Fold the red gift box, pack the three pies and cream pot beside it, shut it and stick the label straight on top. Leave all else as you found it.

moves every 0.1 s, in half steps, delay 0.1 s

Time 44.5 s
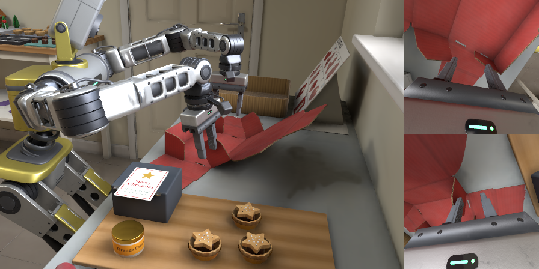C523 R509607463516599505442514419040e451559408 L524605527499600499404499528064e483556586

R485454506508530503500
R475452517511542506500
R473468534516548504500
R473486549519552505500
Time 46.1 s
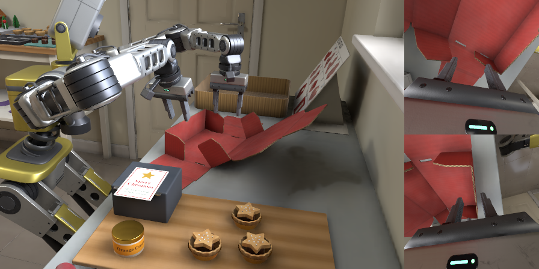C523 R486599501520593531414501550040e453549416 L524605527499600499404499528064e483556586

hold
R502502500
R502506500
R502532500e502504498
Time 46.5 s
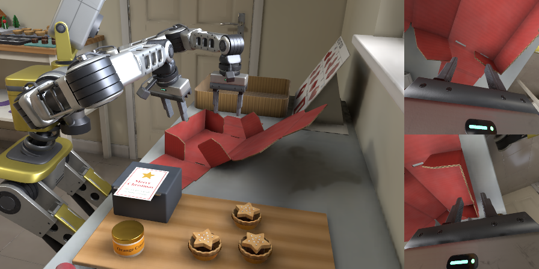C523 R486599502519593532415500552040e453549416 L524605527499600499404499528064e483556586

R502558500
R502566500
R502558500
R502542500
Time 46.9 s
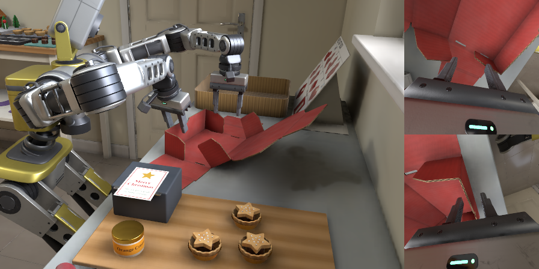C523 R486611502519593532415500552040e455553415 L524605527499600500404499528064e483556586

R502528500
hold
hold
hold
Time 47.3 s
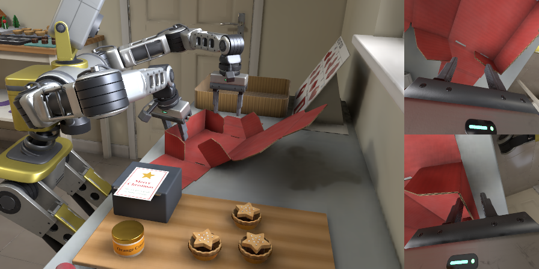C523 R486615502519593532415500552040e456555415 L524605527499600499404499528064e483556586

hold
R502502500
R502502498
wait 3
R502502500500500500493
hold
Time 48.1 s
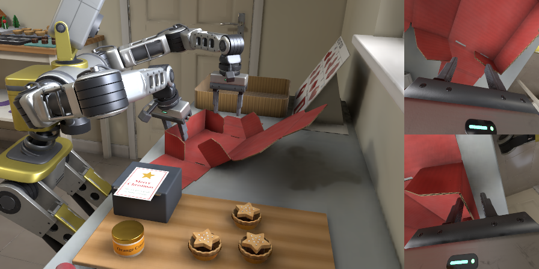C523 R486615501519593532415500552040e456555415 L524605527499600499404499528064e483556586

hold
R502500500500500500493
hold
R500500500500500500493
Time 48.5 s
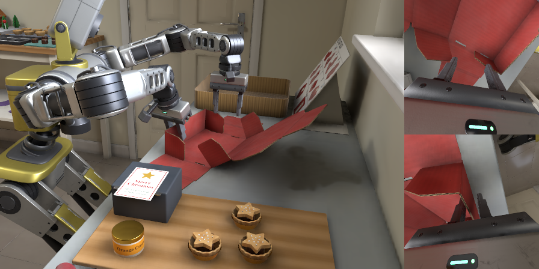C523 R486615501520593532415500552026e456555415 L524605527499600499404499528064e483556586

hold
R502502500500500500493
hold
R502502500500500500496
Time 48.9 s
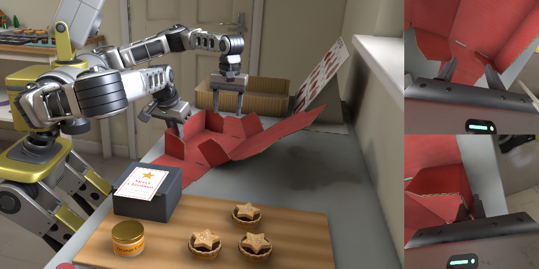C523 R486615501520593532415500552012e456555415 L524605527499600499404499528064e483556586

hold
R502500502500500502497
hold
hold
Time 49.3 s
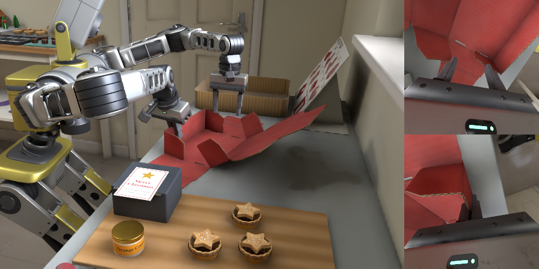C523 R486615501519593532415499552003e456555415 L524605528499600500404499528064e482556586

R502502500 L502512502
L502492502
R506502499498498498500 L504472503
R508502499500494500500 L506454501
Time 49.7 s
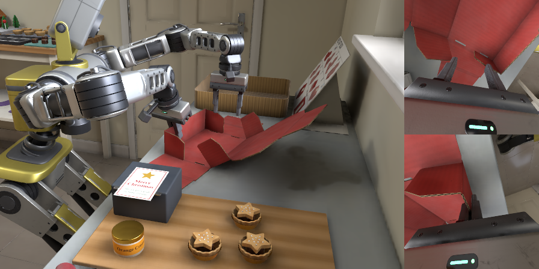C523 R487615501519593532414500552003e456555415 L524604528499600500404499528064e482555586

R515502496500490500500 L518458503
R523502495500484500500 L538476506
R531502494500482502500 L551490508500498500500e503498464
R533502495500480502500 L556498506e504502456
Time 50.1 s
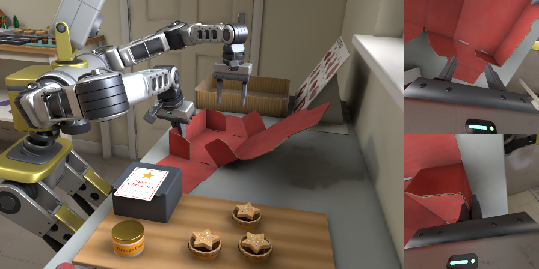C523 R490615501517593533410501544003e457557415 L530596529500600500404500528064e482553581

R533502497500480500500 L560500507500498498500
R533502497500480500500 L560502507500498498500
R527502496500484500500 L554502506500496500500
R517502496500490500500 L540502504
